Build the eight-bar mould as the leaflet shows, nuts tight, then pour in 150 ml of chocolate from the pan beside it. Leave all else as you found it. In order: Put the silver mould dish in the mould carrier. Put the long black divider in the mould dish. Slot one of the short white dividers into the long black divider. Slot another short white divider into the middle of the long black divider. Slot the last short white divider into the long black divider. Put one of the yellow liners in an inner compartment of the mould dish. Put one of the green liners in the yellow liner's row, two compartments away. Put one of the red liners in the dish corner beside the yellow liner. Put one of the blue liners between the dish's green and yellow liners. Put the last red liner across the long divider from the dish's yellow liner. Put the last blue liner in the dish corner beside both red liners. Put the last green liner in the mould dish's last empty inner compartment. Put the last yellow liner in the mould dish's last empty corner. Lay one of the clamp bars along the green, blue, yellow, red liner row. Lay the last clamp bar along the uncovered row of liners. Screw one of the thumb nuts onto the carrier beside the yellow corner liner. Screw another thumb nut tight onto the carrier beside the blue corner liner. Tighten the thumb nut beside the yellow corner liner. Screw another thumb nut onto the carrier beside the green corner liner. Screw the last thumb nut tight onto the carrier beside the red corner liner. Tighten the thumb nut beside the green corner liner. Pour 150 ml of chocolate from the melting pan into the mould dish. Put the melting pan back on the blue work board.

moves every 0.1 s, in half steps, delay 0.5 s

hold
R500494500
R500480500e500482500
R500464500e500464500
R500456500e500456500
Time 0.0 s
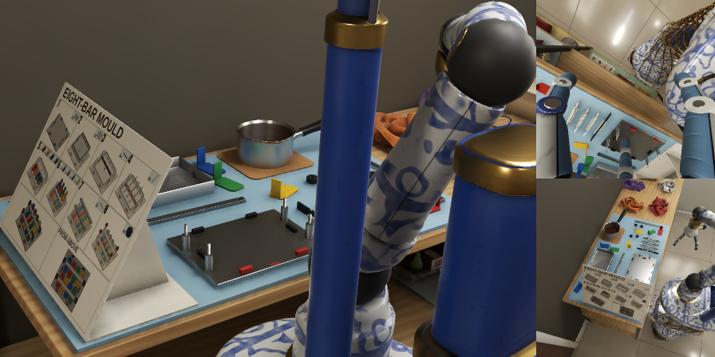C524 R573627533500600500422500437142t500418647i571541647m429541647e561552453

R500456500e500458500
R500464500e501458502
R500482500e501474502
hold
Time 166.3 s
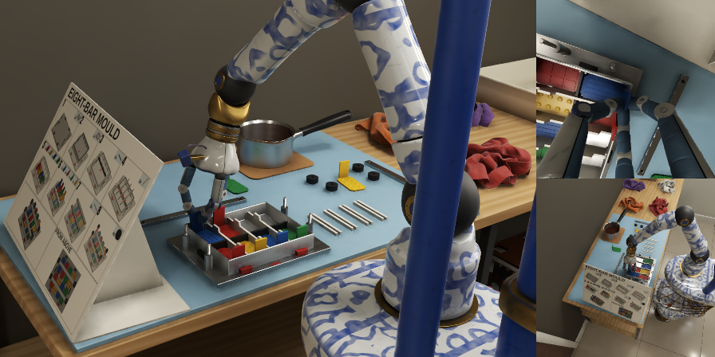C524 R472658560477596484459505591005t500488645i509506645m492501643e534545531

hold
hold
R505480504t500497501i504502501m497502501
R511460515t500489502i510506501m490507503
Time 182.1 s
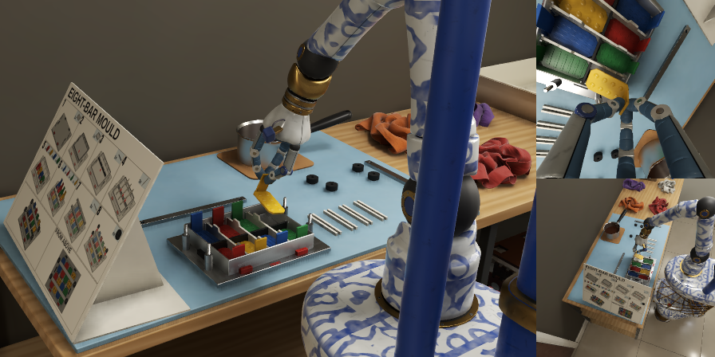C524 R501645578467594506448477582000t500491646i505504646m495504645e555535519

R504510503
R508508502
R508506498
R506504494
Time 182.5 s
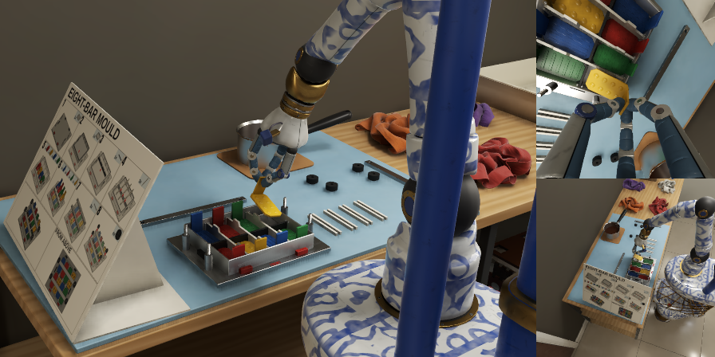C524 R500648578466594506449477583000t500491646i505504646m495504645e554536521

R501508497499500494500
R494514501495498487500
R487518505493496479500
R482518505493496472500
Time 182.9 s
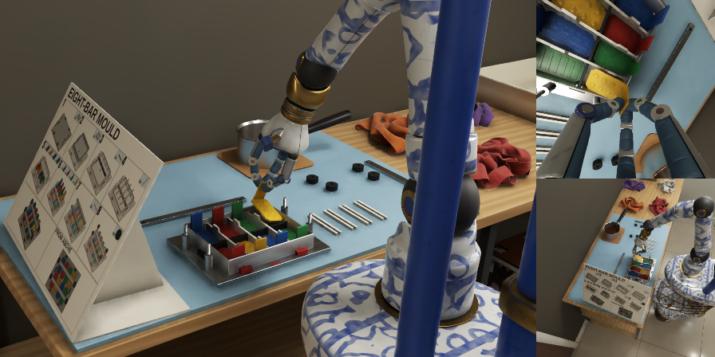C524 R501650578466594506449477583000t500491646i505504646m495504645e554536522

R481518504498498467500
R480518502500498468500
R485516502501500477500
R491512500501500486500
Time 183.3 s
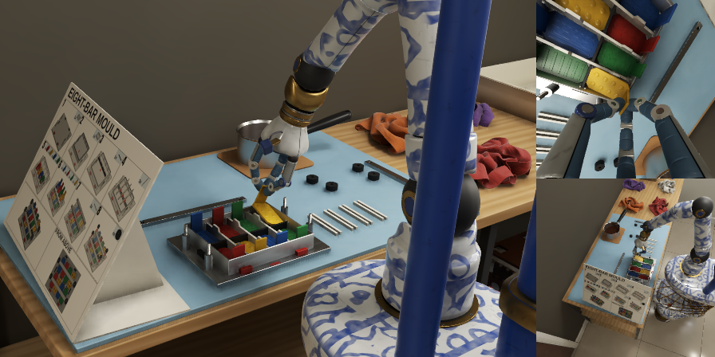C524 R501652577472596503447482583000t500491646i505504646m495504645e550538525

R496506500502500492500
R498502501
hold
hold
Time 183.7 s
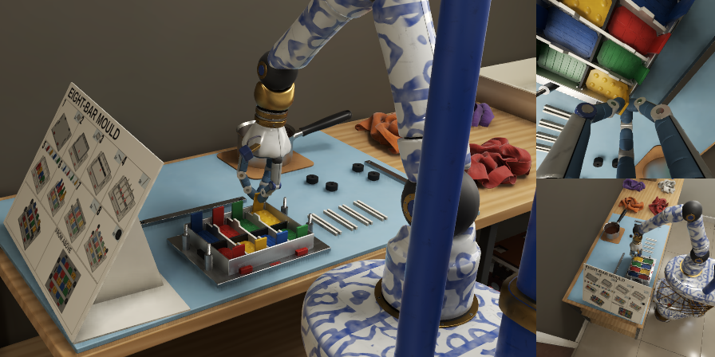C524 R497657578495600500443497582000t500491646i505504646m495504645e540542529

Rt500514492i483489488m517490488
R498498501498500501500t500501500i499500500m501500500
Rt500499500i501500500m499500500
R500500500t500499500i501501500m499501500
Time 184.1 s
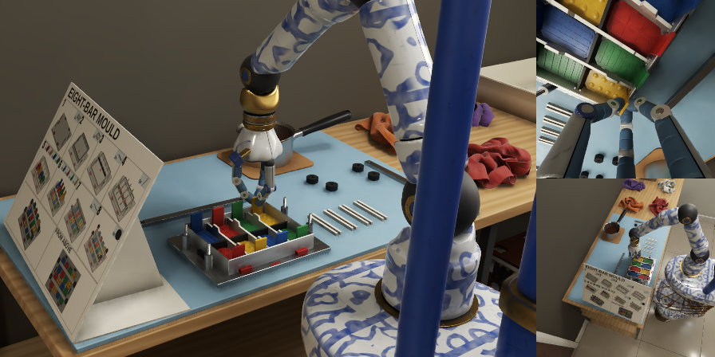C524 R497658578500600501443500582000t500491646i505504646m495504645e538543530

Rt500499499i501501499m499501499
Rt500498499i502501499m498501499
R500498500t500494500i506503500m493503500
Rt500493500i507503501
R500492500t500496500i506502501m494502501
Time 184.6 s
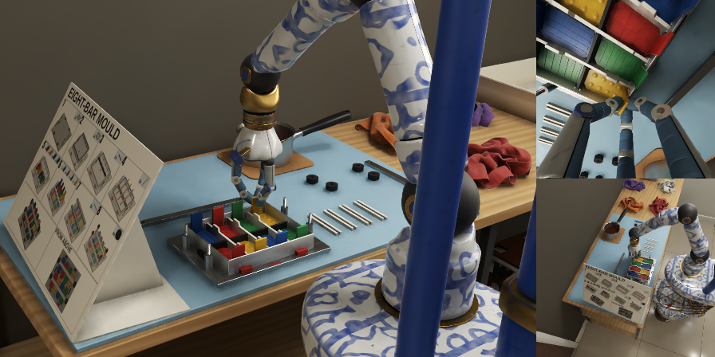C524 R497657578500600500443500582004t500488647i507505647m493505646e538543530

R500486500t500500501
R502480499t500502500
R502476499t500501500m499500500
R500482500
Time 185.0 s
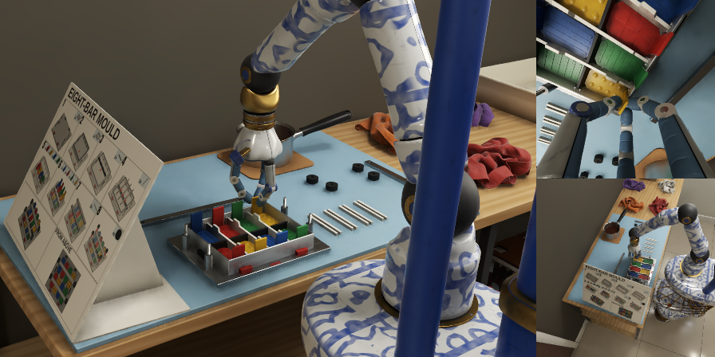C524 R497657578500600500443500582014t500483646i512508646m489508646e538543530

hold
hold
hold
Rm499500500
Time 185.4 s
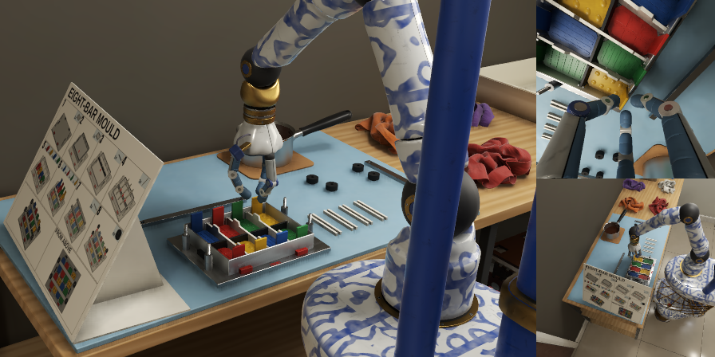C524 R497653578500600500443500582018t500483647i515509647m486509646e540542528

Rt500491503i508505503m491505503
Rt500470507i526515506m474515507
Rt500453504i544526503m456526504
Rt500447497i547527497m453527497
Rt500464494i534520494m466520494
Rt500479494
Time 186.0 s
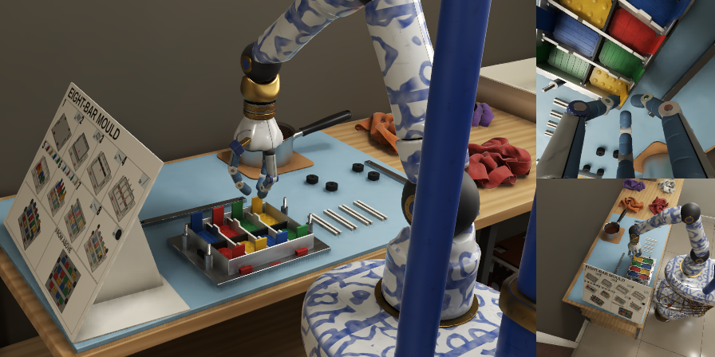C524 R497652578500600500443500582019t500482647i515509647m485509646e540542528

Rm493504497
hold
Rt500499500
Rt500501501
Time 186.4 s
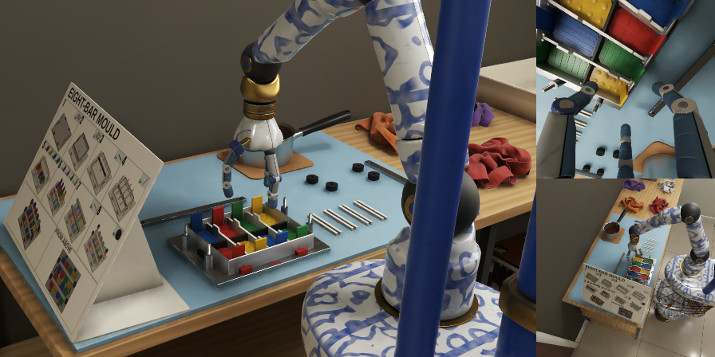C524 R497652578500600500443500582122t500430650i559534651m441534651e540542528

Rt500507501i498499500m502499500
R500496500t500512500i493496500m507496500
R498492501t500511500i491494500m510494500
R494488501t500509499i491495499m510494499
